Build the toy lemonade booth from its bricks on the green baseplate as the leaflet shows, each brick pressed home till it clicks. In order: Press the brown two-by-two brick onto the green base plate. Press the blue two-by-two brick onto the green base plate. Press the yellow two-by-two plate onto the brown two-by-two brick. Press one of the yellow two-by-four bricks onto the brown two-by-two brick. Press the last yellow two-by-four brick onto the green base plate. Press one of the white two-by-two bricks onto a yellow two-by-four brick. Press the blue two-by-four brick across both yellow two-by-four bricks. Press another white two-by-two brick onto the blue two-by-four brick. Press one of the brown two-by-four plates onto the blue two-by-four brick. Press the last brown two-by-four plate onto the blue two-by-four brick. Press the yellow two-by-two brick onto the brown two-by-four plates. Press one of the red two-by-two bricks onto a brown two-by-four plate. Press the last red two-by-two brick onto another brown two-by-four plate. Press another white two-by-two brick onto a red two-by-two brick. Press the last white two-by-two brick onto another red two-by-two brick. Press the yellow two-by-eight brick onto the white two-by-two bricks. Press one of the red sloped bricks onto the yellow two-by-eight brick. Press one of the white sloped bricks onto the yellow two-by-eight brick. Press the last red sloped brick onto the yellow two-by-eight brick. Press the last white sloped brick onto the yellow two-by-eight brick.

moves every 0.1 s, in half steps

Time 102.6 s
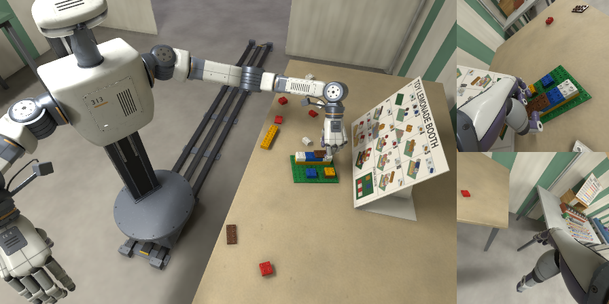C549 R407642299500600500564500424096t515488623i521606624m504606625r487607622l472604602e324642322 L581695415500600500502500600021t516479607i517428608m506456572r490459563l479461557e516659480

Lr500500502l500500502
Lt501488500i501511500r500500502l500500502
Lt500497499i500502499
Lt501498500i501503500
Lt500497500i500501500
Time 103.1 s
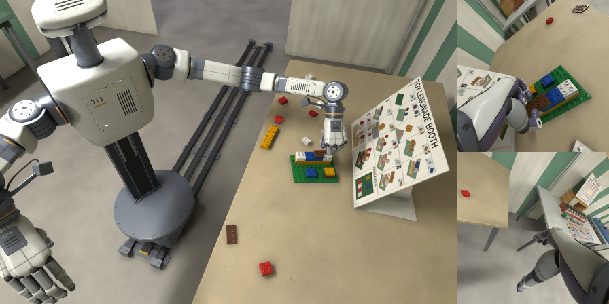C549 R407642299500600500564500423096t515488623i521606624m504606625r487607622l472604602e324642322 L581695415500600500502500600014t517474606i518433608m506456574r490459566l478461559e516659480

Lt500499499i501506499m500500499r500500499l501500499
Lt500499500i500504500m500500501r500501500l500500501
Lt500497500i500504500m500500501l500500501
Lr500500501
Lt500496500
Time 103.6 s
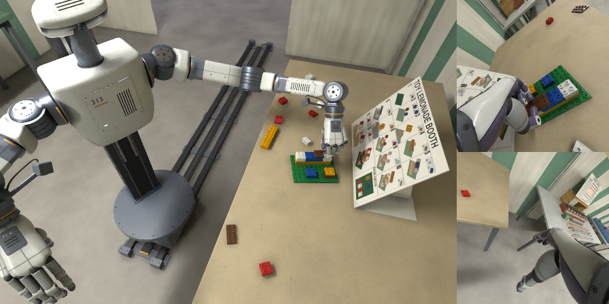C549 R407642299500600500564500423096t515488623i521606624m504606625r487607622l472604602e324642322 L581695415500600500502500600006t517469606i518439608m506457575r490460566l478461560e516659480

Lt501499499i501502499m500500499
Lt501496498i501506498m500500497r500500497l501500498
Lt500501500i500501500m499500500r500500499l501500500
Lt500497499i500502499m500500499r500500499l500500499
Lt500500501i499497501m500500502r500500501l500500501
Lt500500501r500500501
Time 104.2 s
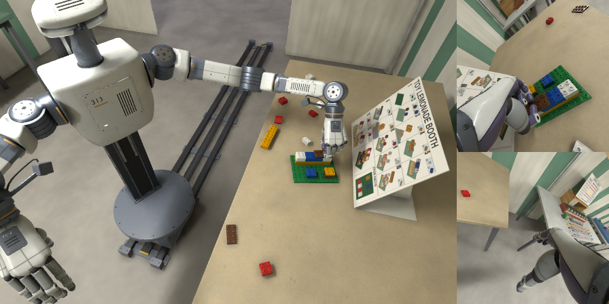C549 R407642299500600500564500423096t515488623i521606624m504606625r487607622l472604602e324642322 L581695415500600500502500600002t518466606i518441607m506457574r490460565l479461559e516659480

hold
hold
L500504500
L500514500
L500532500e499504502
L500536500
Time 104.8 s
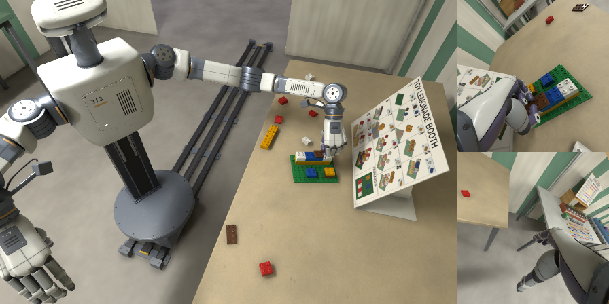C549 R407641299500600500564500424096t515488623i521606624m504606625r487607622l472604602e324642322 L581697415501600499502501600002t518465605i518440606m506457575r490460566l479461560e516659480

L499540502
L500542500t500502502i500499502
Lt500503503
L500520500t500502503i499498502
L499490502t500499502i500500501m500500499r500500499l500500499
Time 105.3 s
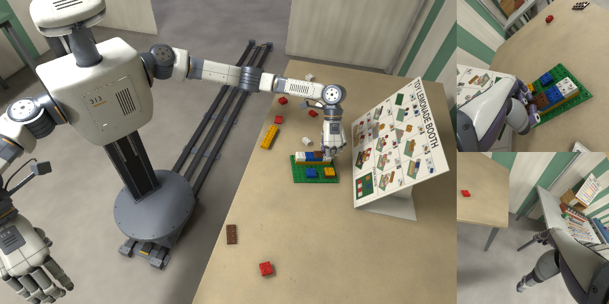C549 R406642299500600500564500423096t515488623i521606624m504606625r487607622l472604602e324642322 L581698415501600499502501600001t518465604i518440606m506457575r490460566l479461560e516659480

L499476502t500496500i500503500m500500497r500500497l500500497
L500476500t501494498i501505498l501500497
Lt500503501i500498501m500500501r500500501l500500501
Ll500500502
hold
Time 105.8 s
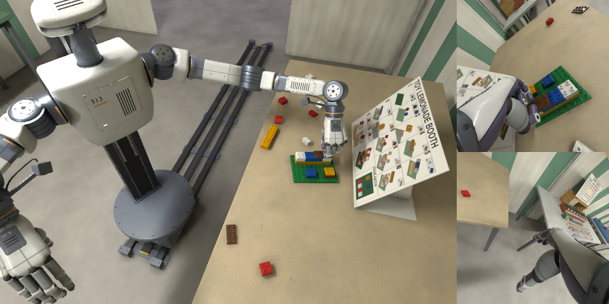C549 R407642299500600500564500423096t515488623i521606624m504606625r487607622l472604602e324642322 L581694415500600500502500600002t518466605i519440607m506457574r490460565l479461559e516658481

Lt500502501r500500501l500500501
hold
Lt500503501i499497501
L493490496500496500500t499514501i498486500
L485478486500492500500t497515501i498485500
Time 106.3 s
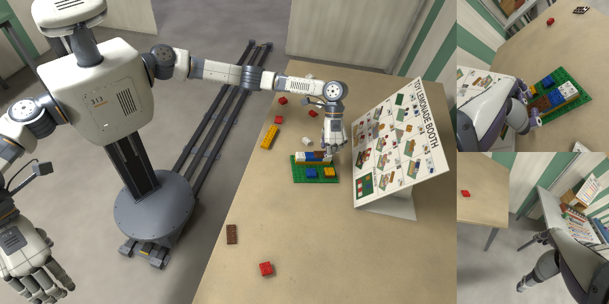C549 R407642299500600500564500423096t515488623i521606624m504606625r487607622l472604602e324642322 L580694415500600500501500600017t517475607i517430608m506457574r490460566l478461560e516658481

L469474474500482500500t498510500
L451482458500474500500t499504499
L436494447500466500500
L431504441500462500500t501501500
L427508439499460502500
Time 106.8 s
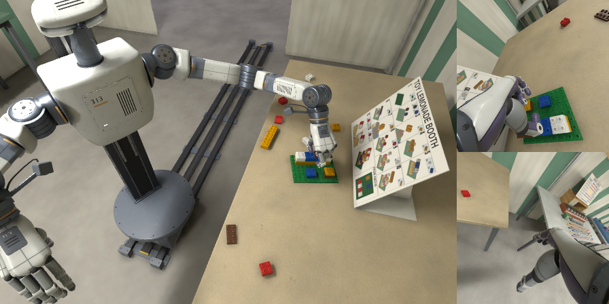C549 R407642299500600500564500423096t515488623i521606624m504606625r487607622l472604602e324642322 L567691403501600501475500597027t516482607i516423608m506457574r490460566l478461560e514661489

L429508440499462502500
L428508442500462500500
L429510440500460500500
L429512440500460500500
L429510440499460502500
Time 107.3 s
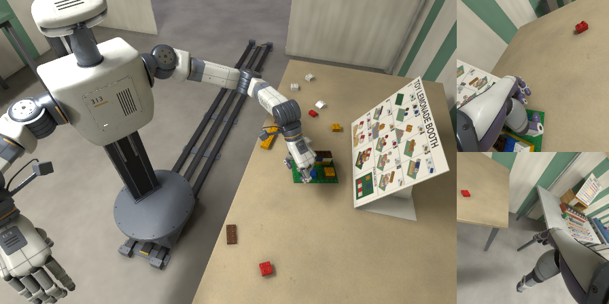C549 R407642299500600500564500423096t515488623i521606624m504606625r487607622l472604602e324642322 L549693388500600501444500583027t516482607i516423608m506457574r490460566l478461560e513666486

L429508440499462502500
L429508440500460500500
L429508440500460500500
L429510440500462500500e488520420
L427510439500462500500
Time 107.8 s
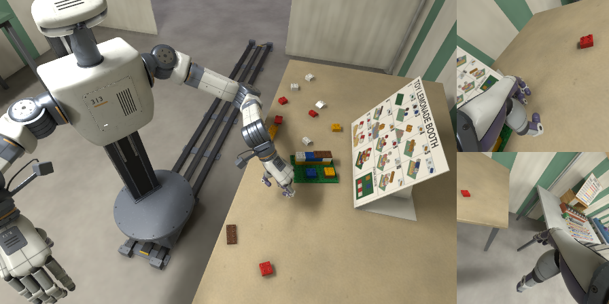C549 R407642299500600500564500423096t515488623i521606624m504606625r487607622l472604602e324642322 L531696374500600500420500560027t516482607i516423608m506457574r490460566l479461560e511673470

L427510439500460500500
L429508440500460500500
L429508440500460500500
L429510440502462501500
L429510440502462501500
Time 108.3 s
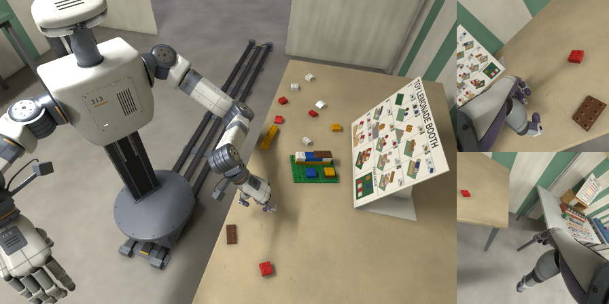C549 R407642299500600500564500423096t515488623i521606624m504606625r487607622l472604602e324642322 L513698359499600500404500529027t516482607i516423608m506457574r490460566l479461560e502677446

L429510440501462498500e449500403
L429512440501462498500e449490408
L436512447500466500500e457478420
L445514455500470500500e470468435
L462514467500478500500e480470455
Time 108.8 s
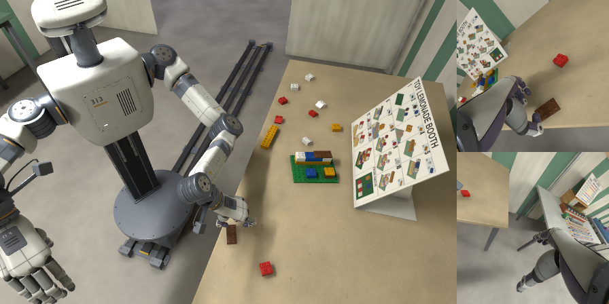C549 R407642299500600500564500423096t515488623i521606624m504606625r487607622l472604602e324642322 L497701346500600500400500500027t516482607i516423608m506457574r490460566l479461560e491674425

L476514478500486500500e486482473
L489510491e494492487
hold
L500500500500500500500
hold
hold
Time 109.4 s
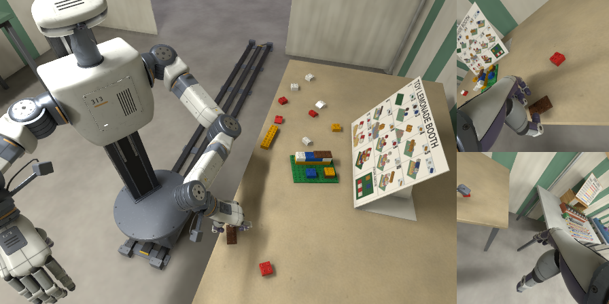C549 R407642299500600500564500423096t515488623i521606624m504606625r487607622l472604602e324642322 L495703344500600500400500495027t516482607i516423608m506457574r490460566l479461560e489672422

L500518500499498502500e503498502
L500534500e506498506
L502540501e504502505
L502534501
L500526500
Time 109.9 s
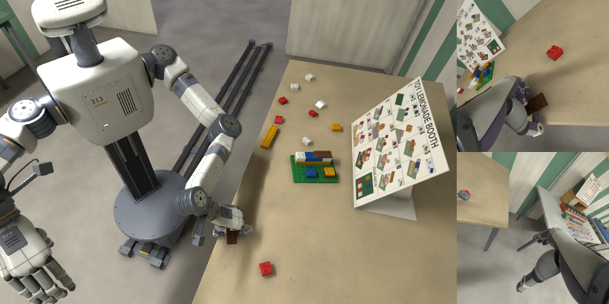C549 R407642299500600500564500423096t515488623i521606624m504606625r487607622l472604602e324642322 L495710344500600500400500494027t516482607i516423608m506457574r490460566l479461560e490672423

L500516500
L500508500
Lt499500500
hold
hold
Lt501495500i501505501
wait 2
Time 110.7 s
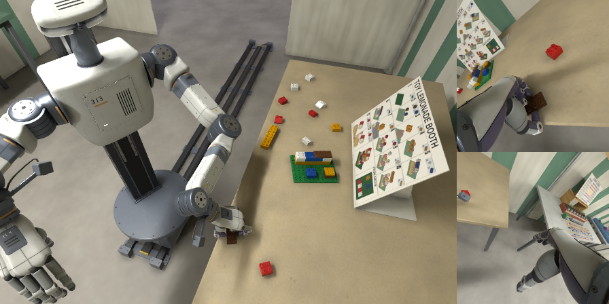C549 R407642299500600500564500424096t515488623i521606624m504606625r487607622l472604602e324642322 L495711344500600499400500494022t517479607i517427607m506457574r490460566l478461560e490673423

Li500505501
Lt500499500
Lt499502500i500505500
Lt499504500i500505500
hold
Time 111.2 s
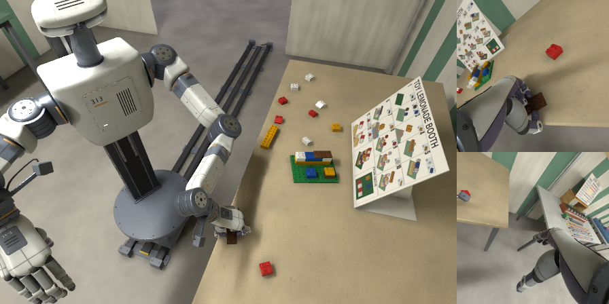C549 R407642299500600500564500423096t515488623i521606624m504606625r487607622l472604602e324642322 L495711344500600499400500494019t516479606i517433607m506457574r490460566l479461560e490673423

Li501504501
Li500504501
Li500504501
Lt500497499i500501499
Lt501493499i501503498m500500497r500499498l500500498
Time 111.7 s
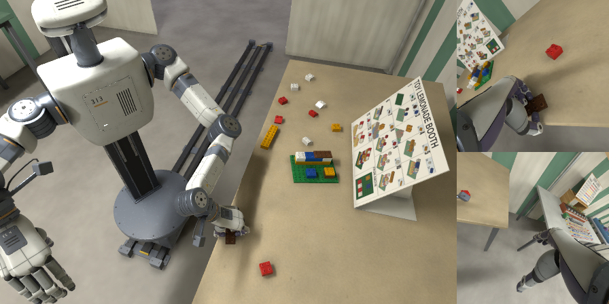C549 R407642299500600500564500423096t515488623i521606624m504606625r487607622l472604602e324642322 L495711344500600499400500494018t516480606i518437607m506457574r490460566l478461560e490673423

Lt501490498i501507497r500500497l501500497
Li502508497m500500497r500500497
Li501510496m500500497r500500497l501499497
Lt500494497m500500497r500500497
Lm500500497r500500497l500500498
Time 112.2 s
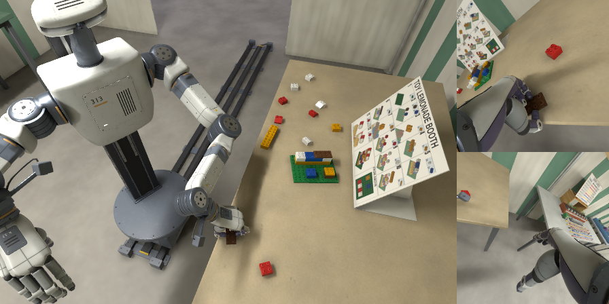C549 R407642299500600500564500423096t515488623i521606624m504606625r487607622l472604602e324642322 L495711344500600499400500495016t517477607i517435608m506456569r490460561l479460555e490673423

Li502510495m500500497r500500497l500500498
hold
L500502500m500500497r500499497l500499498
L500496500
L502484501
L507468504500504500500m500499498r499499499l500499499e513482501
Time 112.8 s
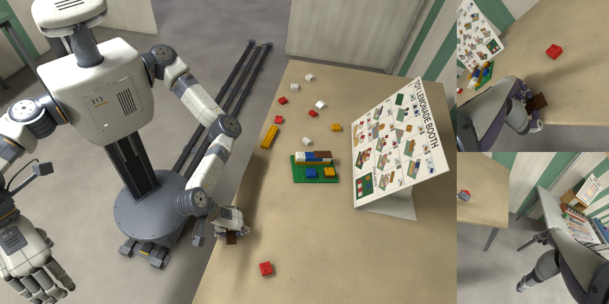C549 R407642299500600500564500423096t515488623i521606624m504606625r487607622l472604602e324642322 L495710344500600500400500495016t517476607i518434608m506456564r491459557l479459552e490672423

L516462517500512500500e536468517
L530464532500522500500e554470542
L544472548500530500500r500498499e563480569
L553478556499538502500
L557482563499542502500
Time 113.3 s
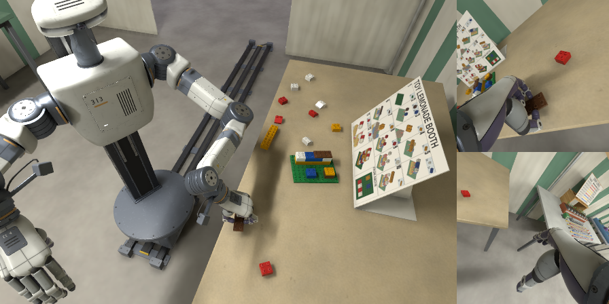C549 R407642299500600500564500424096t515488623i521606624m504606625r487607622l472604602e324642322 L503702352500600499401500515016t517476608i518434608m506455563r490457556l478458551e502667435

L561484565499542502500
L561486565499542502500
L562488564499542502500
L562488564499542502500
L561486565499542502500
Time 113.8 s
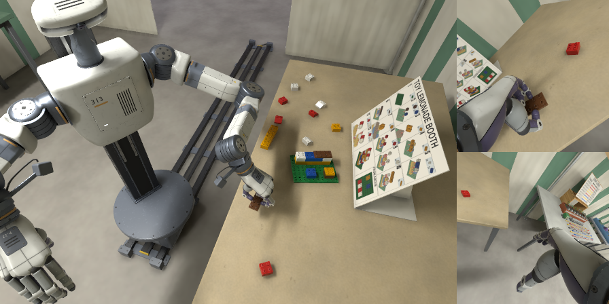C549 R407642299500600500564500424096t515488623i521606624m504606625r487607622l472604602e324642322 L518698368498600499413499550016t517476608i518434608m506455563r490457556l478458551e513664462

L559486564497542501500t498495496
L559488564497542501500
L562488564499542502500
L562486564500542504500
L564488565500542504500
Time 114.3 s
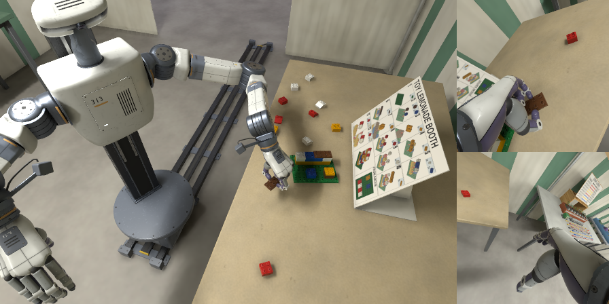C549 R407642299500600500564500424096t515488623i521606624m504606625r487607622l472604602e324642322 L533695384496600499437498577016t517476607i518434608m506455563r490457556l478458551e516657486

L561488565499542502500
L560486563499542502500
L562486564499542502500
L560486563499542502500
L561488565499542502500
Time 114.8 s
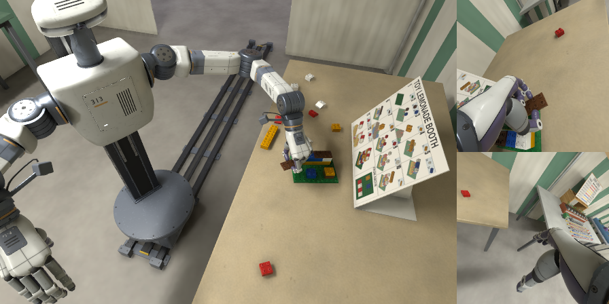C549 R407642299500600500564500423096t515488623i521606624m504606625r487607622l472604602e324642322 L549692400495600500468498595016t517476607i518434608m506455563r490457556l478458551e515652499

L559490564499542502500
L561494565502542501500
L554504554500538500500
L538522537500528500500
L520534521500516500500
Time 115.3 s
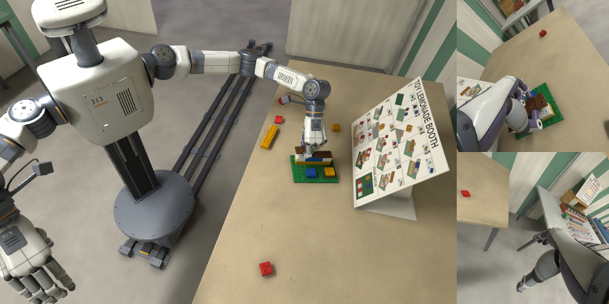C549 R407642299500600500564500423096t515488623i521606624m504606625r487607622l472604602e324642322 L562692414494600501500499600016t517476607i518434608m506455563r490457556l478458551e515652498

L508534510
L501522503e502496501
Le502494501
hold
L500500500
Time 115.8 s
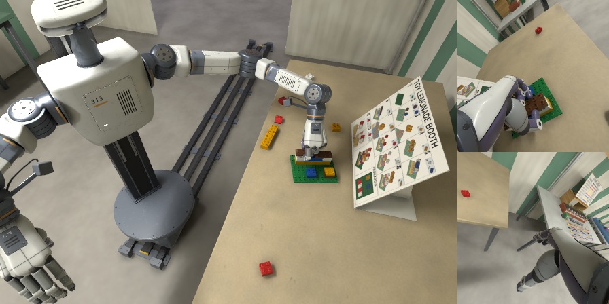C549 R407642299500600500564500424096t515488623i521606624m504606625r487607622l472604602e324642322 L563696415494600502503498600016t517476607i518434608m506455563r490457556l478458551e515652498

hold
L503500499502500501500
L504504500501498505500
L505508499501498510500
L505510499501498510500
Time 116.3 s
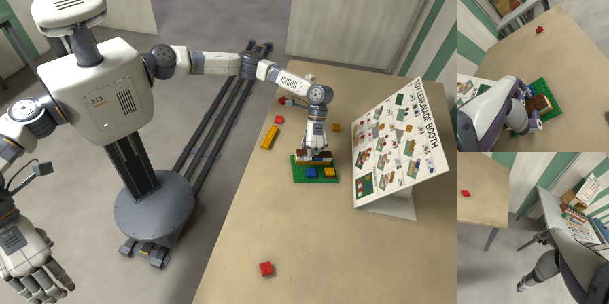C549 R407642299500600500564500423096t515488623i521606624m504606625r487607622l472604602e324642322 L564698415489599502502498600016t517476607i518434608m506455563r490457556l478458551e515653496

hold
L503504499t497495496
L502502501
L502502501
L500504500
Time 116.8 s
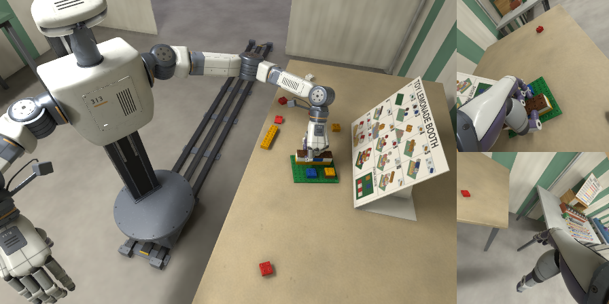C549 R407642299500600500564500423096t515488623i521606624m504606625r487607622l472604602e324642322 L564698415488599503502498600016t515476607i518434608m506455563r490457556l478458551e515653495

L500508500
L500510500
hold
L500510500
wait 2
L503500499
L503488499500502500500
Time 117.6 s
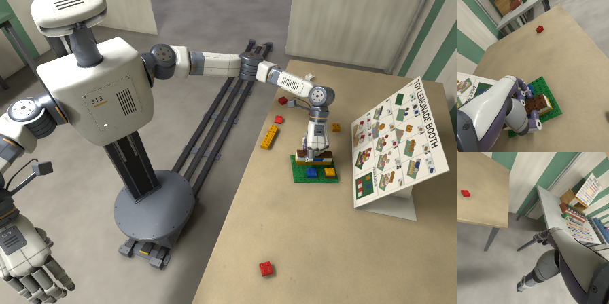C549 R407642299500600500564500423096t515488623i521606624m504606625r487607622l472604602e324642322 L564698415488599503502498600016t515476607i518434608m506455563r490457556l478458551e515654495

L501478498
L496476500
L493490500t500496497
L493506500
L497512501
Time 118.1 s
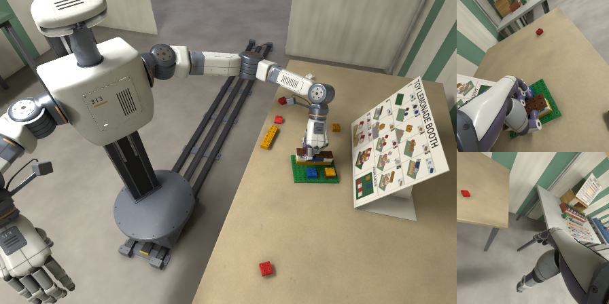C549 R407642299500600500564500423096t515488623i521606624m504606625r487607622l472604602e324642322 L563696415489599502502498600016t515476607i518434608m506455563r490457556l478458551e515653495

L500506500
hold
hold
L504504500499494502500
L506508501497490505500
L506510501
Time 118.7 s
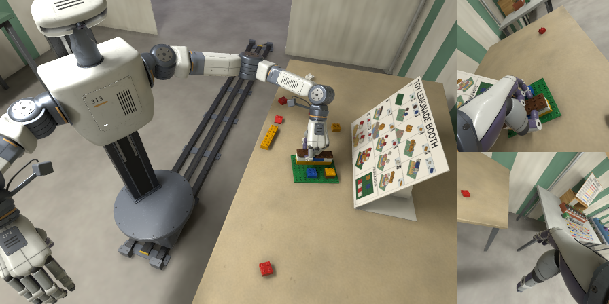C549 R407642299500600500564500424096t515488623i521606624m504606625r487607622l472604602e324642322 L564697415486599501498499600016t515476607i518434608m506455563r490457556l478458551e515653496

L503506502499496502500
L503504499
L503502499
L503502499
L500504500
